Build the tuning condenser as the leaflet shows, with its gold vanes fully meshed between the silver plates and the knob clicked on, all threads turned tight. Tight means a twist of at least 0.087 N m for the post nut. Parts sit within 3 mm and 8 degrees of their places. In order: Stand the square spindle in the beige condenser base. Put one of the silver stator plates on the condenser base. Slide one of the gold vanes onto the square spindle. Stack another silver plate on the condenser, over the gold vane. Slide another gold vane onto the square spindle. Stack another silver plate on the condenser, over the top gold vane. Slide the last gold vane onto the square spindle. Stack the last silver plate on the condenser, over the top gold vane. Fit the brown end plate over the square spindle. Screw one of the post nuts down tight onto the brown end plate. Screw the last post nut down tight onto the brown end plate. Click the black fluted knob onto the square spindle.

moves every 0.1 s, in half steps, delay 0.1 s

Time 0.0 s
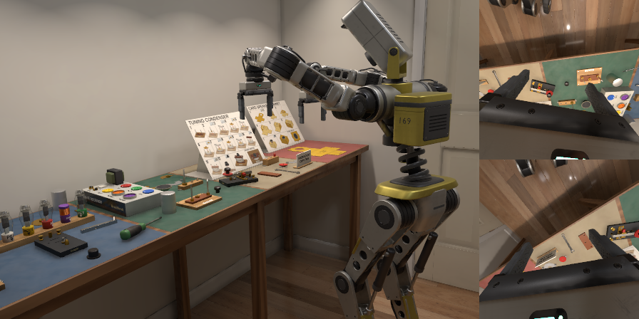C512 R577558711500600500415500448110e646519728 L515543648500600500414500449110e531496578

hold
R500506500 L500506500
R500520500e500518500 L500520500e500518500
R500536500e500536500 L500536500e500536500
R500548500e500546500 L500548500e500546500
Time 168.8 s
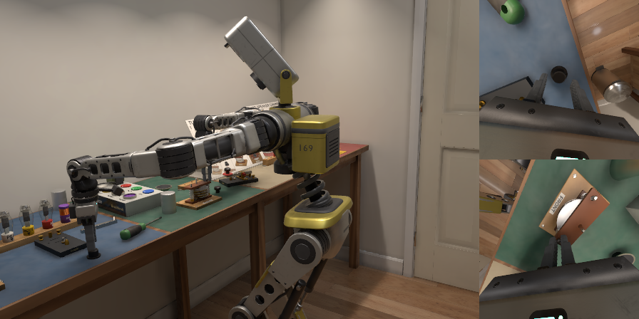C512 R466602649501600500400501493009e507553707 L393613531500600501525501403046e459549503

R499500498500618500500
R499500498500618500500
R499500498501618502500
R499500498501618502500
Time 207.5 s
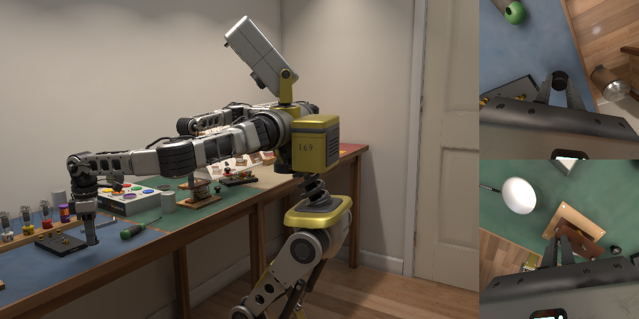C512 R452602631500600500498500600009e495545689 L393610531500600500525500403027e460548503

R500500500501616502500
R500500500501616502500
R500500500500616500500
R500500500500616500500
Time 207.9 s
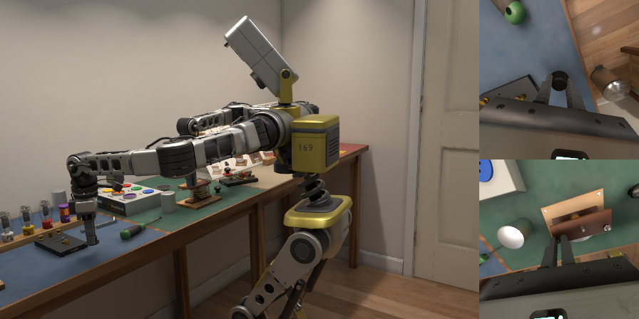C512 R452602631500600501574500567009e495545689 L393610531500600500525500403027e460548503

R500500500501616502500
R500500500501616502500
R500500500500608500500
R501500502500570500500
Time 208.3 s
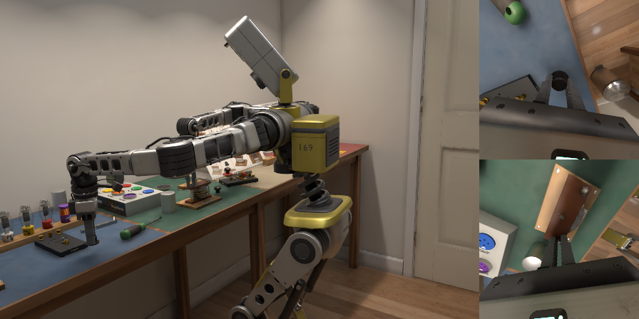C512 R452602631500600501599500488009e495544689 L393610531500600500525500403027e460548503

hold
R501500502500504500500
hold
R501500502500500500510
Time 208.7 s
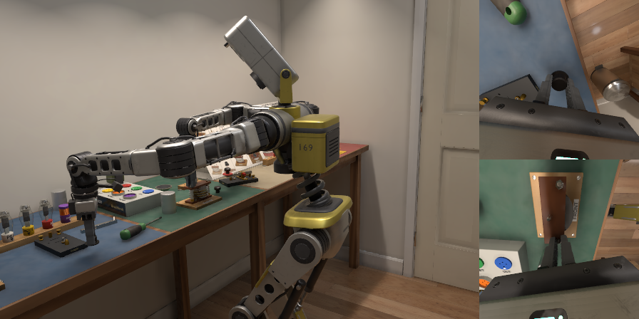C512 R452602631500600500591500458009e495544689 L393610531500600500525500403027e460548503

R501500502500500500508
hold
hold
R499500498500492500500
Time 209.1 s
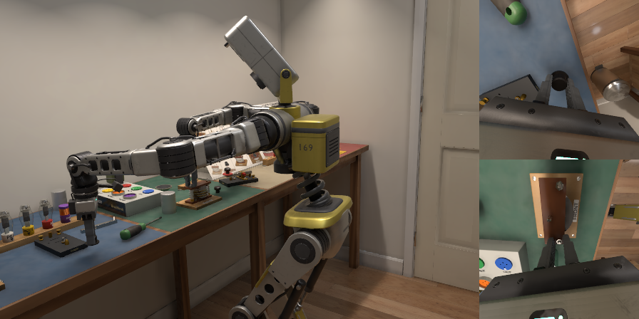C512 R452602631500600500591500458017e495544689 L393610531500600500525500403027e460548503

R499500498500452500500
R500500500500408500500
R500500500500386500500
R500500500500382500500
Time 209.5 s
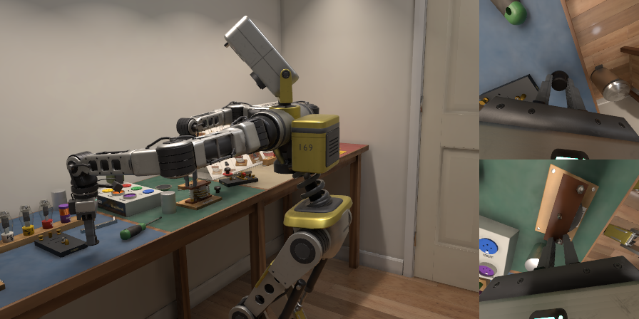C512 R452602631500600500600500502017e495544689 L393610531500600500525500403027e460548503

R500500500499382498500
R500500500501382497500
R500500500500382500500
R500500500500382500500
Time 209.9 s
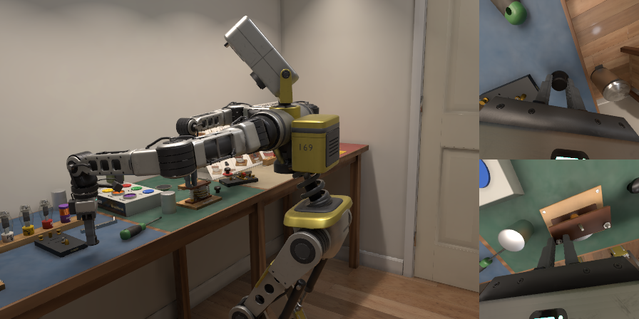C512 R452602631500600501563499578017e495545689 L393610531500600500525500403027e460548503

R500500500500382500500
R500500500500382500500
R500500500500382500500
R500500500499382498500
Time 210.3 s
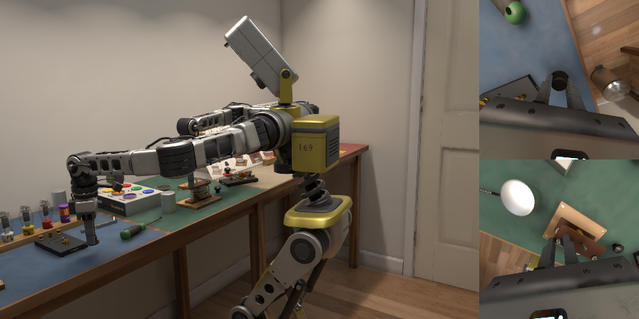C512 R452602631500600500481500598017e495545689 L393610531500600500525500403027e460548503

R500500500499382498500
R500500500500382500500
R500500500500382500500
R500500500500382500500
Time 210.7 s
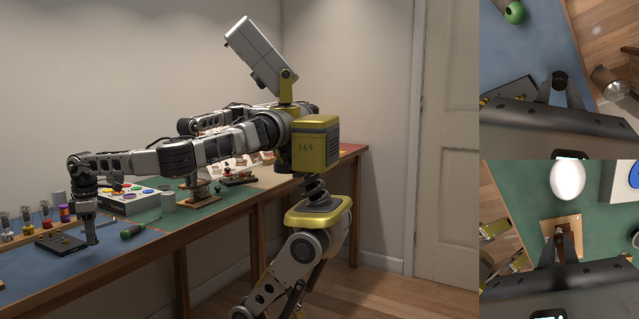C512 R452602631500600500412500548017e495545689 L393610531500600500525500403027e460548503

R500500500500382500500
R500500500502382499500
R500500500501382497500
R500500500499380498500
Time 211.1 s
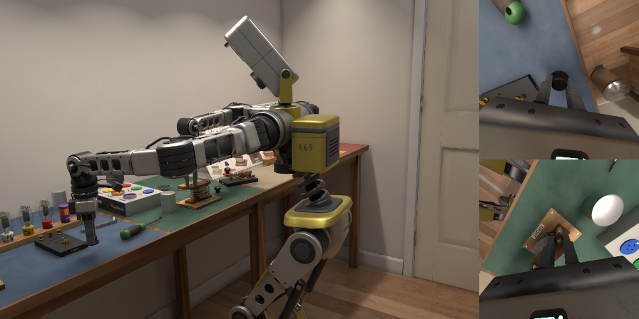C512 R452602631500600501407500464017e495545689 L393610531500600500525500403027e460548503

R500500500499382498500
R500500500500382500500
R499500498500382500500
R500500500500390500500
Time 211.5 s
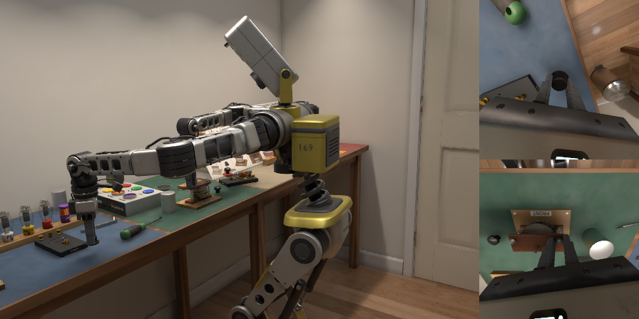C512 R452602631500600500468500405017e495545689 L393610531500600500525500403027e460548503

R500500500500430500500
R500500500502474499500
hold
R500500500500500500500
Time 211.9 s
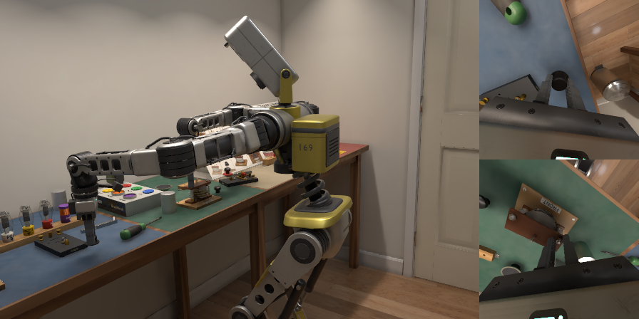C512 R452602631500600501510501400017e495545689 L393610531500600500525500403027e460548503

hold
R500500500500500500483
hold
hold
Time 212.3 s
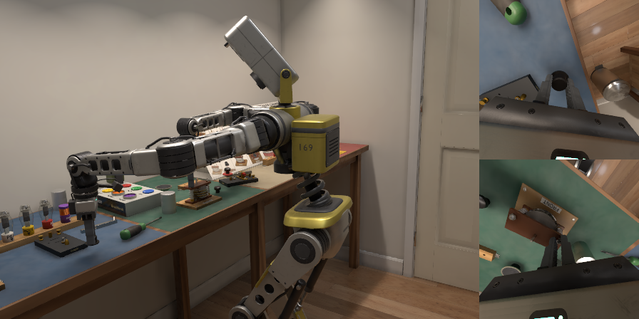C512 R452602631500600501510501400009e495545689 L393610531500600500525500403027e460548503

hold
R500500500500508500500
R500498500500548500500
R500498500500592500500
R500498500498612501500
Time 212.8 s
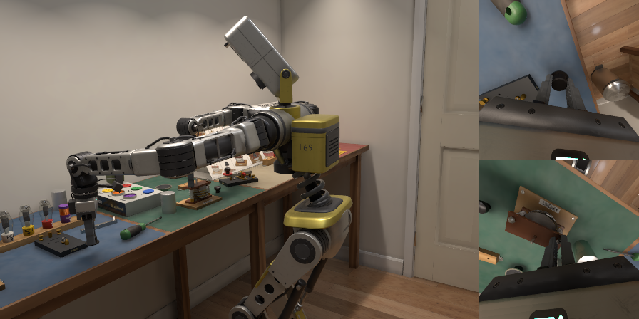C512 R452602631500600501495501400009e495545689 L393610531500600500525500403027e460548503

R500498500499616503500
R500498500501616502500
R500498500501618502500
R500498500500618500500
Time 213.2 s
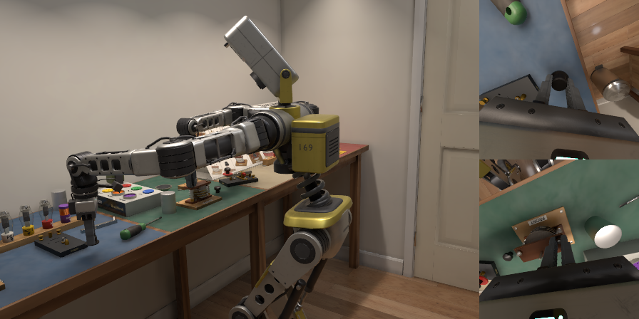C512 R452602631500600500422500437009e495545689 L393610531500600500525500403027e460548503

R500498500501616502500
R500498500501616502500
R501498502501618502500
R501498502499618503500
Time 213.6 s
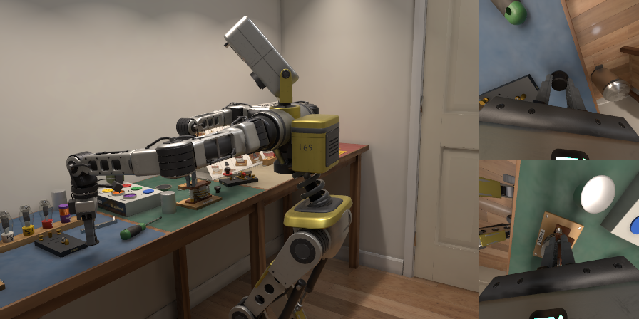C512 R452602631500600501402500518009e495545689 L393610531500600500525500403027e460548503

R501498502499616503500
R500498500500616500500
R500498500500618500500
R500498500501618502500
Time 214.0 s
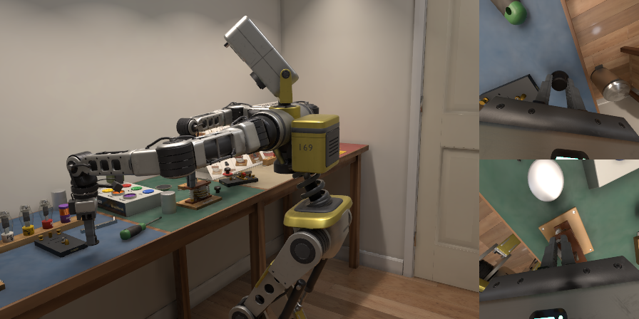C512 R452602631500600500450500587009e495545689 L393610531500600500525500403027e460548503

R501498502501616502500
R501498502501616502500
R500498500500618500500
R500498500500618500500
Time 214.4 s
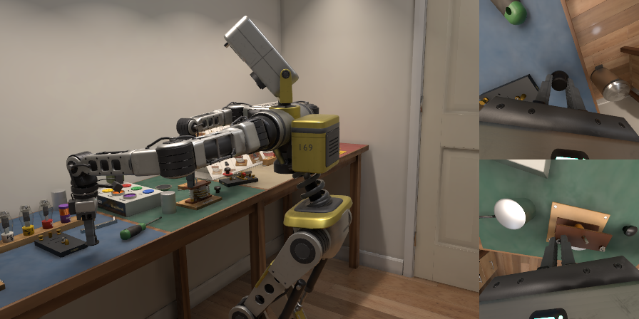C512 R452602631500600500533500594009e495545689 L393610531500600500525500403027e460548503

R500498500501616502500
R500498500501616502500
R500498500501616502500
R500498500500618500500
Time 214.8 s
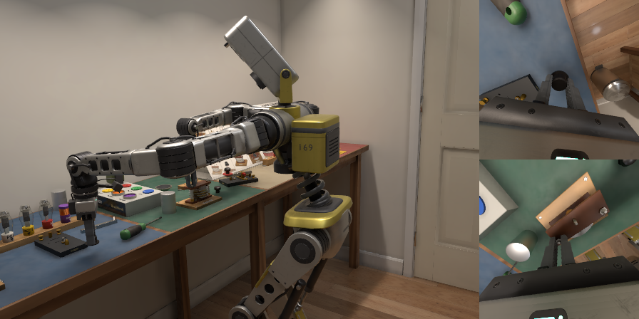C512 R452602631500600501593500536009e495544689 L393610531500600500525500403027e460548503

R500498500500610500500
R500498500501568502500
R500498500501526502500
hold
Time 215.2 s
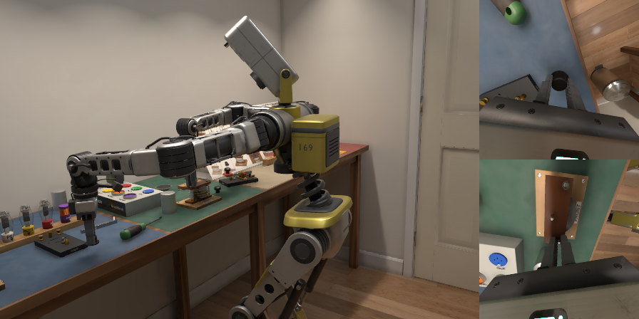C512 R452602631500600501594500465009e495544689 L393610531500600500525500403027e460548503

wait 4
R500496500
hold
hold
R500496500500500500510
R500496500500500500508
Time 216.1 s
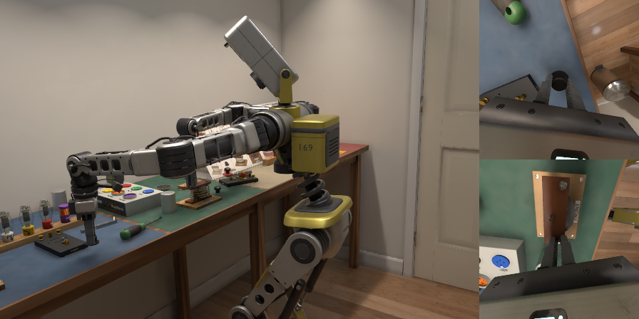C512 R452602631500600501593500463009e495544689 L393610531500600500525500403027e460548503

hold
hold
R502502499500474500500
R502500499500428500500
